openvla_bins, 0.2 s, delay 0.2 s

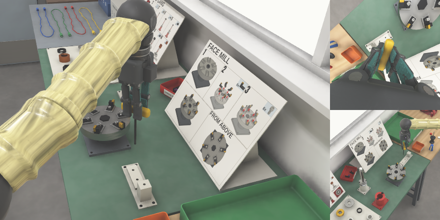R -75 -3 887, -5 84 53, 45 -46 77, 17. Camera 700, 5 -84 -54

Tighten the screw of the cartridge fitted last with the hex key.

115 103 158 133 61 86 1
